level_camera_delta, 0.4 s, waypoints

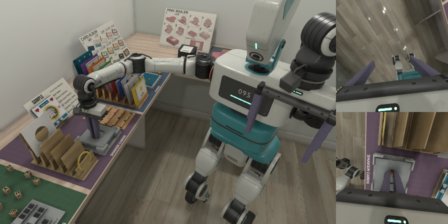R -288 710 719, 0 100 0, -95 0 31, 10. L 278 385 388, 0 100 0, -76 0 65, 128. Base. Camera 1603, 3 62 78, 100 -4 0

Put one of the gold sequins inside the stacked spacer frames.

R501500500500500500510 B500500500
